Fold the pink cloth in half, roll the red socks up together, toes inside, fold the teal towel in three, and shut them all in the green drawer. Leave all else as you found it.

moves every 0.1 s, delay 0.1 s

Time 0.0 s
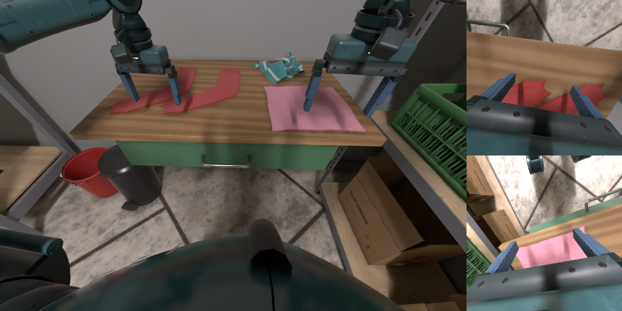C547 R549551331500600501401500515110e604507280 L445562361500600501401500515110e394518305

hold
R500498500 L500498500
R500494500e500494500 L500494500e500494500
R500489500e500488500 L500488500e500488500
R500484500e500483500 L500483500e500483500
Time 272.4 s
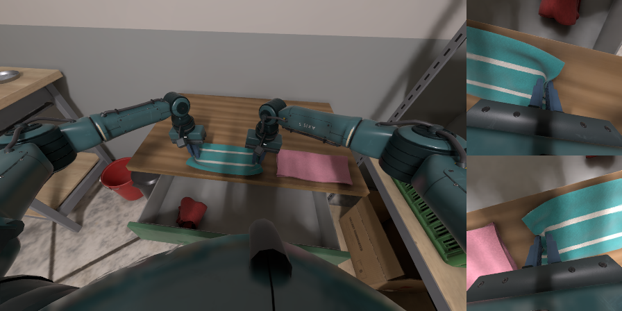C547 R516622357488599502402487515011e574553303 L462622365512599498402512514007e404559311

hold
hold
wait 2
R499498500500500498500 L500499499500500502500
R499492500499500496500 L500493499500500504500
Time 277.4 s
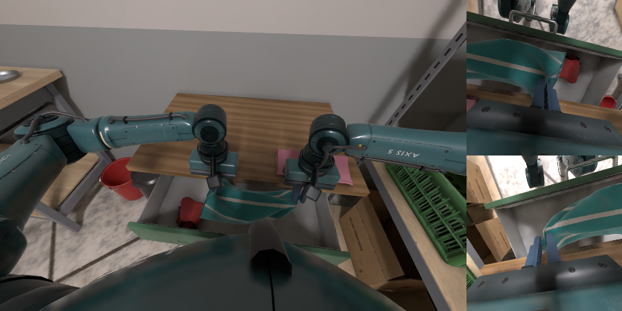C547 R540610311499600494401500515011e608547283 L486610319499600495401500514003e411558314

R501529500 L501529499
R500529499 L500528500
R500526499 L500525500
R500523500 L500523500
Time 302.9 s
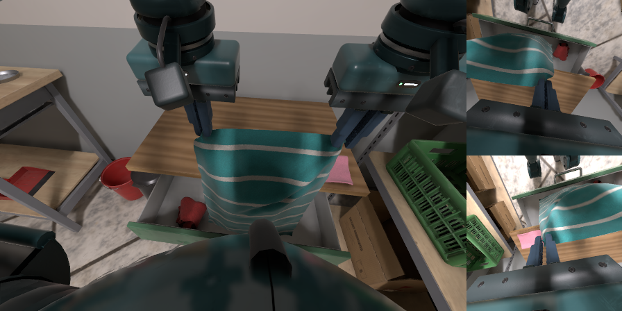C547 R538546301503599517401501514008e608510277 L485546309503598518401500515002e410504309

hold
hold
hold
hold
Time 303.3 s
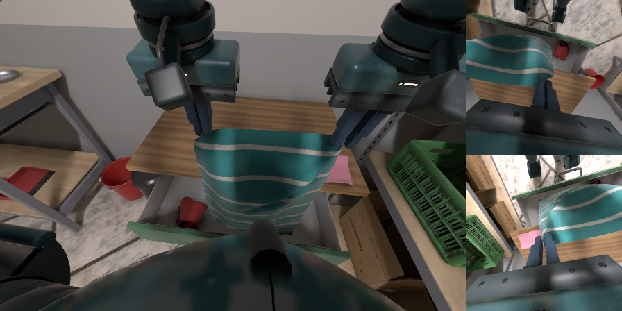C547 R538546301503599517401501514008e608510277 L485546309503598518401500515002e410504309

hold
hold
hold
R500501497 L500501497499500500500
R499503494499500501500 L499503494498500500500
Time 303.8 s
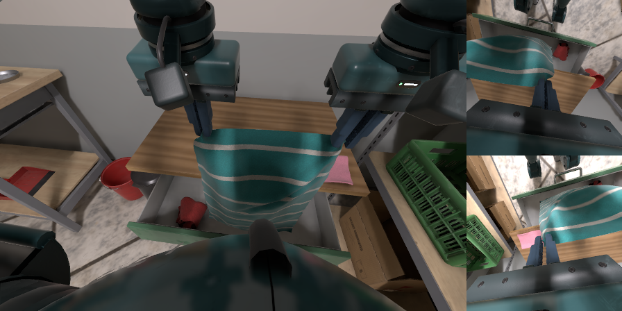C547 R538546301503599517401501514008e608510277 L485546309503598517401500515002e410504309

R498505490497500501500e502499498 L499505490497500501500
R498507487496500501500 L498507488496500501500
R498508487497500501500 L498509488496500501500
R498510490497500501500 L498510490497500500500
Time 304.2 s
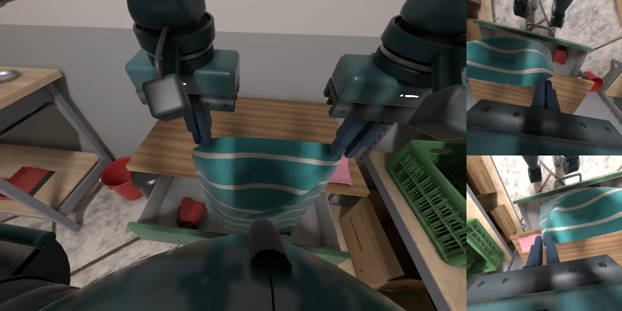C547 R537549297502599513401500514008e609510276 L485549304502599513401500515002e410505309

R499511496 L500511495498500500500
R500513502 L501513502
R502515509501500499500 L502515509501500500500
R503517515502500499500 L502516514502500500500
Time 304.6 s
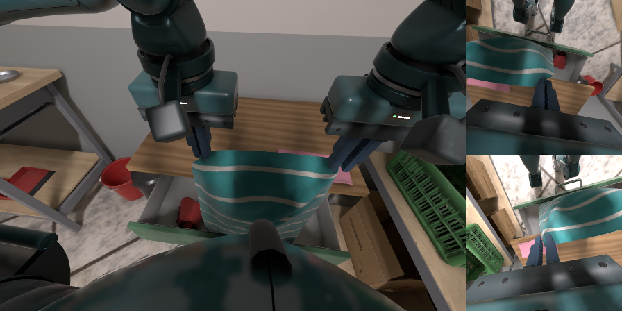C547 R537554296501599511401499514008e609513278 L485554303502599510401500515002e410508311

R503519519503500500500 L502518519502500500500e499508503
R503521522503500500500 L503521522502500499500e499509503
R504523524502500499500 L504523524502500499500
R504525525502500499500 L504525525502500500500
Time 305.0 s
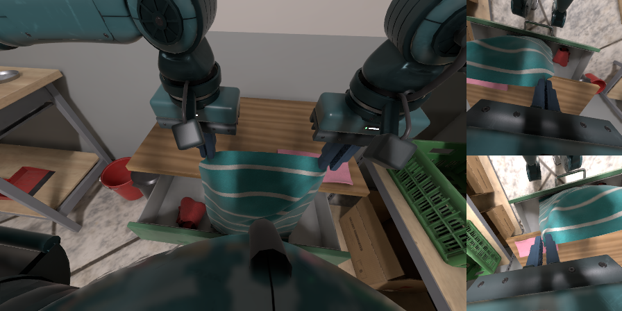C547 R538562304502599514401500515008e610519280 L486562312502599513401500515002e409512312

R505526526 L504525525502500500500
R505526525502500500500e500511503 L504525524
R504525524502500500500 L503524523502500500500
R503524523503500500500 L503524523502500499500
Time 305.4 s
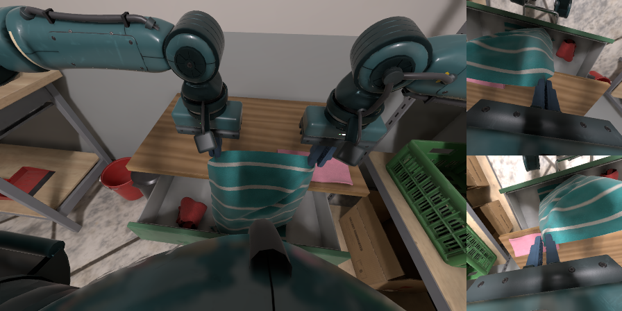C547 R540573315502599516401500515008e609524281 L488573323502599515401500515002e411519315

R503523521 L504523521502500499500
R504521520502500499500 L503521520502500500500
R504519518502500499500 L503519518502500500500
R503517516502500500500 L503517516502500499500
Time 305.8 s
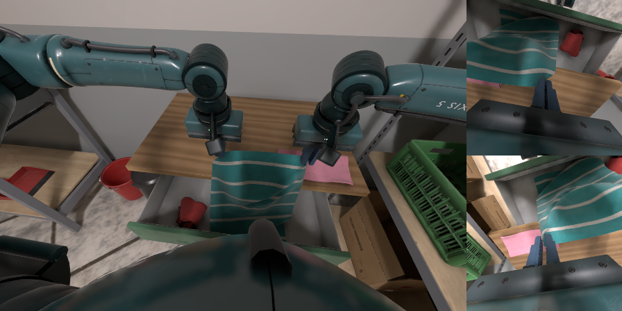C547 R541583325503598519401500515008e608529284 L489583332503598518401500515002e412524317

R502513512502500500500 L502513512
R501509508 L501508507501500500500
L500504503
R500501501
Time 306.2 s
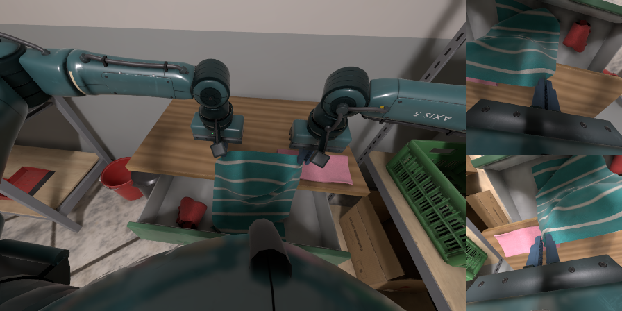C547 R542588329503598521401500515008e608531284 L490588336503598520401500515002e413527318

hold
hold
hold
hold
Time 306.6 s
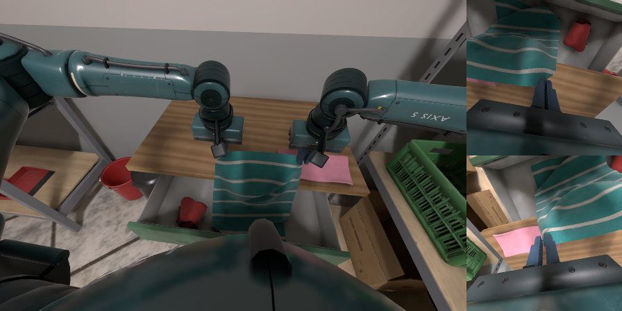C547 R542588329503598521401500515008e608531284 L490588337503598520401500515002e413527318

hold
hold
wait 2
R500494497 L500494498e500493499
R499486493 L499486494
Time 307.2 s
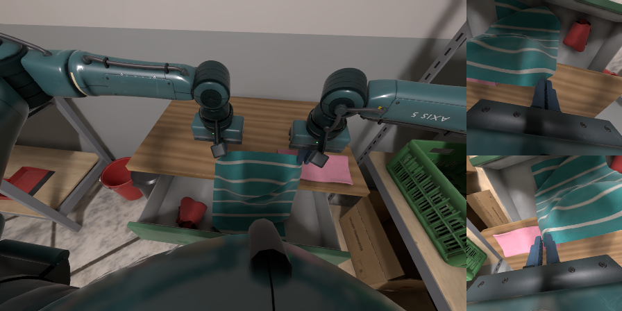C547 R542587329503598521401500515008e608531284 L490587336503598520401500515002e413526317

R498476488498500500500 L498476489499500500500
R497468484497500500500 L497469484498500501500
R497464481497500500500 L497463482498500501500
R497462478497500500500 L497462479498500501500
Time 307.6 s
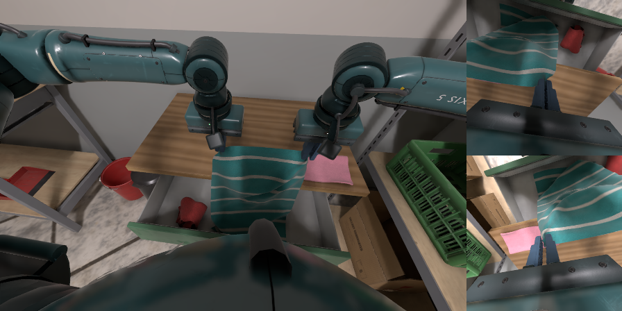C547 R541575322503598518401500515008e609525283 L489575330503598518401500515002e411520315

R496463476 L497463477498500501500
R495463475498500500500e500479493 L497464476498500500500e498479492
R495465475497500500500e499479494 L496466475497500500500
R496466475497500501500e499481493 L496467475497500501500
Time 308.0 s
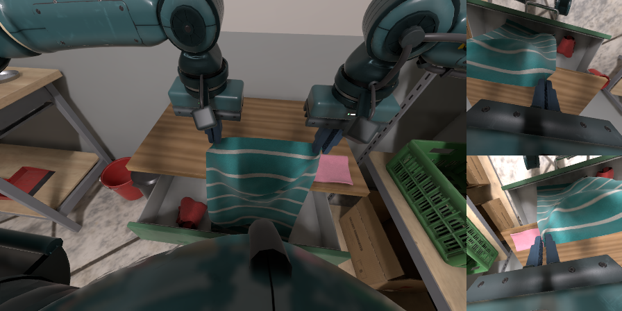C547 R540559312503599515401500515008e608517280 L487559320503599515401500514002e410511312

R496472476497499501500 L496472476497500501500
R496477477496500501500 L497477477496500501500
R496482478495500500500 L497483478496500501500
R496486479495500500500 L497486479496500501500
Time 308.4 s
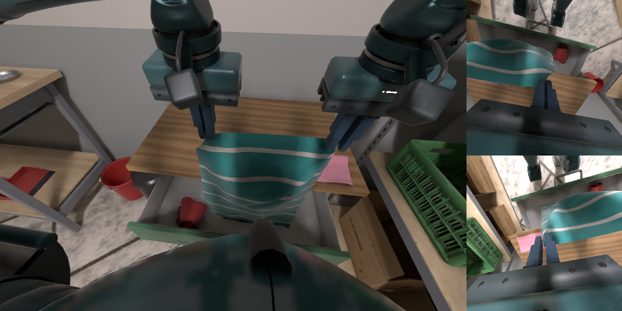C547 R538548302502599510401500514008e608511278 L486548309501599510401500514002e410505310

R497491481496500501500 L497491481496500501500
R497495483496500501500 L498496483496500501500
R498499484496500500500 L498499485496500501500
R498501486496500500500 L497501486496500500500
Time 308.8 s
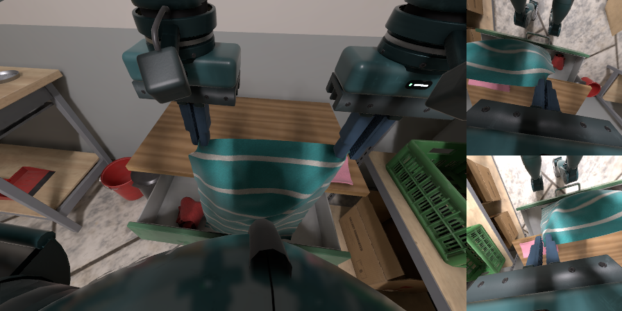C547 R537546294501600504401500514008e608509277 L485546302500600505401499514002e410504309

R498502488497500501500 L498503488497500500500
R498504490497500501500 L499504490497500500500
R499507493 L500507493
R499509497499500500500e501501499 L499509497499500500500
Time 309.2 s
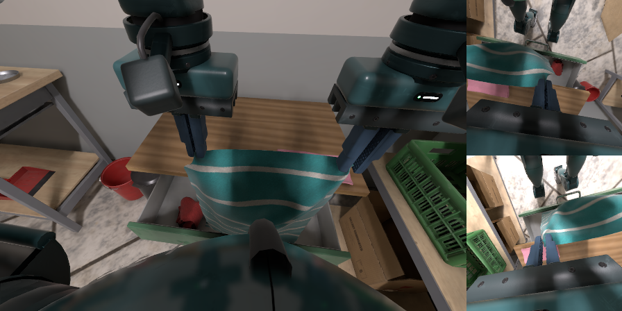C547 R536548289500600501401500514008e608510277 L484548297500600501401500514002e410505309

R500510499 L499510499
R500509500 L500509500
R500507500 L500507500
R500505500 L500505500
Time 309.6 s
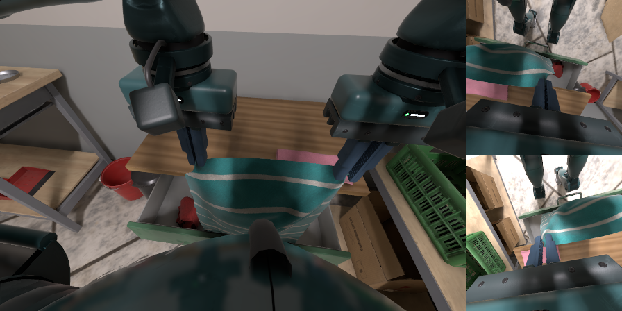C547 R536551289500600500401500514008e609511277 L484551297500600500401500514002e410506310

hold
hold
hold
R500500500
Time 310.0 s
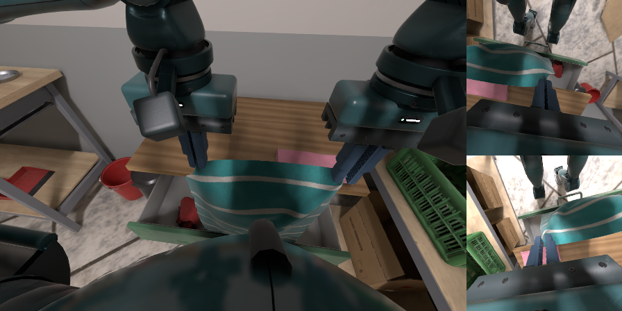C547 R536552289500600500401500514008e609511277 L484552297500600500401500514002e410506310

hold
hold
hold
hold
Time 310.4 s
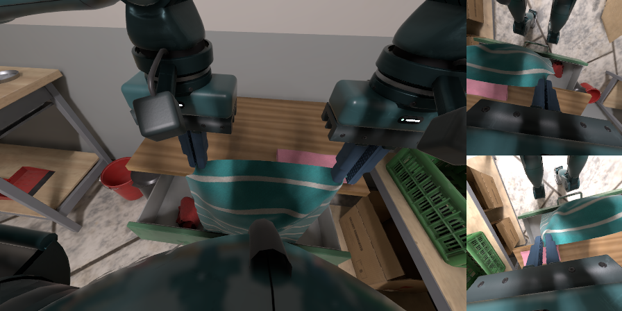C547 R536552289500600500401500514008e609511277 L484552297500600500401500514002e410506310

hold
R501502504 L501502504
R502504508501500500500 L501504508501500500500
R503508515502500500500 L502507514502500500500
R503510520503500499500 L503509520502500500500e500503502
R504512525503500499500 L504512525503500500500
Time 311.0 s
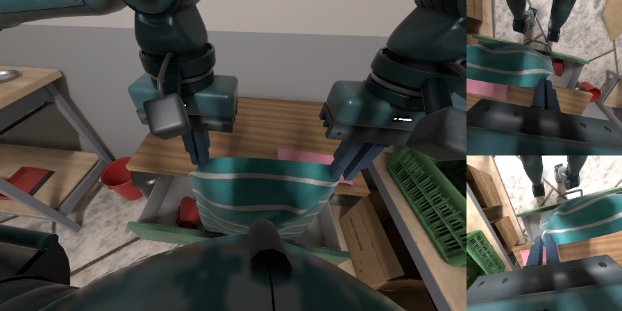C547 R537554294500600502401500514008e609514278 L484554301500600502401500515002e410508311

R504512527503500500500 L504512526503500500500
R504513527503500500500 L504513526503500499500
R504513526 L504513526
R504514524502500499500e499506504 L503514524
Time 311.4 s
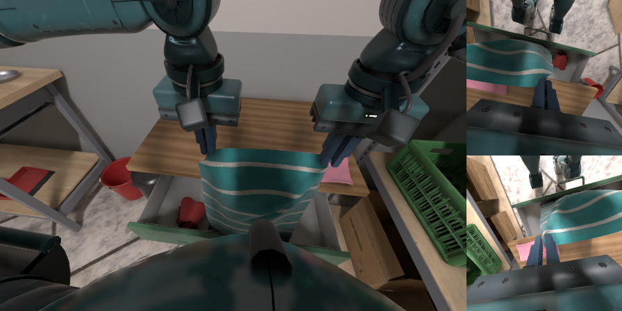C547 R539560305501600506401500515008e609518280 L486560313501600506401500514002e410512313

R504515522e499505503 L503514522501500500500
R504515519 L503515519
R503515516 L503514516
R502514513 L502513513
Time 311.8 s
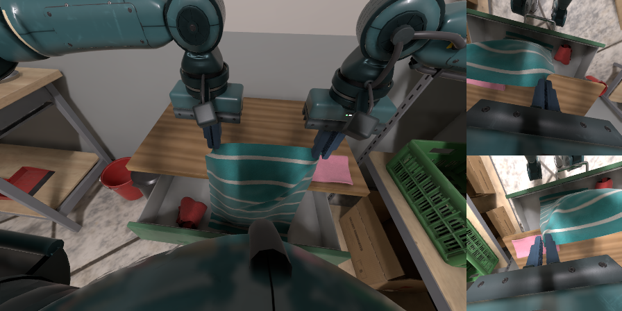C547 R540566314501600507401500515008e608521282 L487566322501600506401500514002e412516315

R501513510 L501513510
R501510507 L501510507
R501506504 L501506504
hold
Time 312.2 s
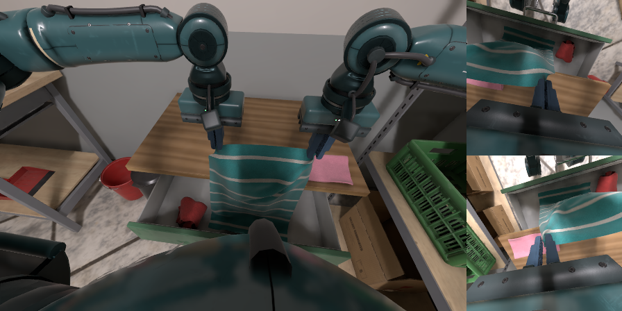C547 R541571318501600507401500515008e608523283 L488571326501600507401500514002e412519315

R500501500 L500501500
hold
R500500500
hold
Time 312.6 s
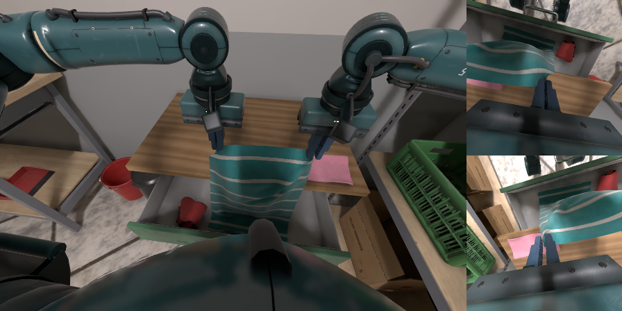C547 R541571318501600507401500515008e608524283 L488571326501600507401500514002e412519316

hold
hold
hold
hold
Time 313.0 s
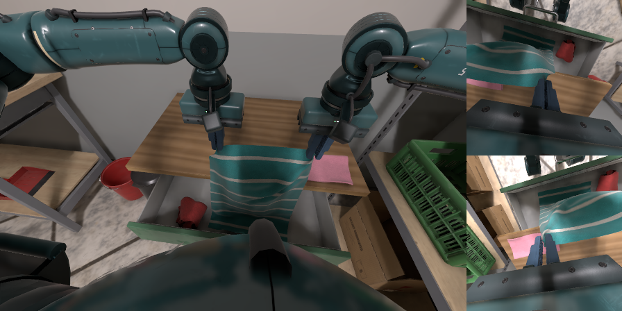C547 R541571318501600507401500515008e608524283 L488571326501600507401500514002e412519316

hold
hold
hold
hold
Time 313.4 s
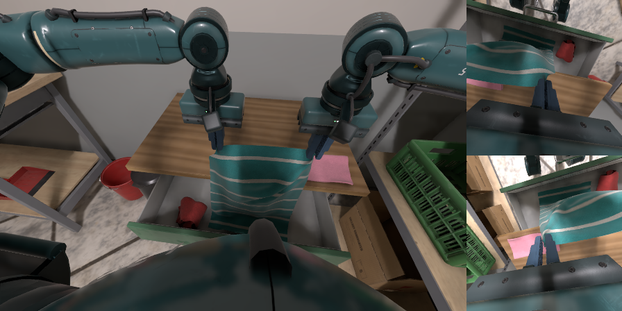C547 R541571318501600507401500515008e608524283 L488571326501600507401500514002e412519316

hold
R500503504501500500500 L500503504
R499508508502500500500 L499508508501501500500
R499514514503500500500 L498514513503501500500
R499518518504500499500 L498518518504500499500
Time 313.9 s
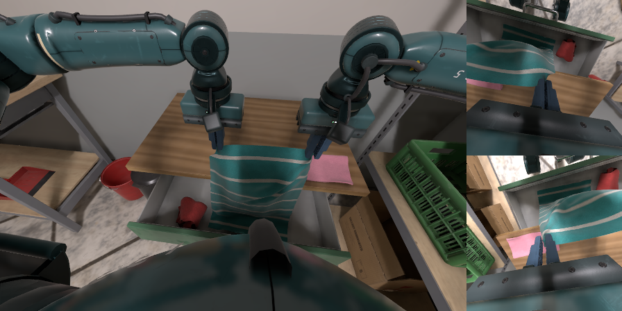C547 R540574321501600509401500515008e607525284 L488574328501600508401500515002e412521316

R499520520504500499500 L499520520504500499500
R499519519 L500519519503500499500e501507502
R501516516502499500500 L501516516502500500500e502504502
R502514513 L501514512
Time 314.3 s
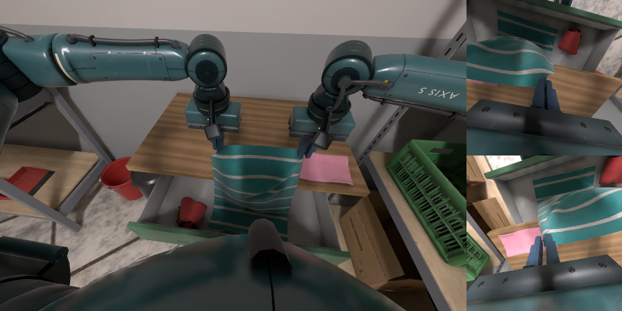C547 R540582329502599513401500515008e605529287 L487582337502599513401500515002e412524317

R501513507 L501513507
R500513502 L500512502
R499513494 L499512494
R498514486499500500500 L498513486499500500500
